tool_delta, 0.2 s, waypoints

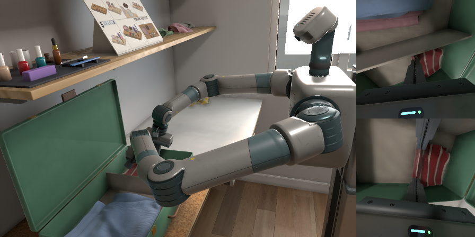R -161 683 1143, -24 97 8, -92 -25 31, 2. L -198 683 1034, -11 90 43, -92 -26 31, 3. Base. Camera 738, -2 38 93, 100 7 0

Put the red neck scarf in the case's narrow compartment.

R500488513508500500498 L505488513508500497498 B500500500
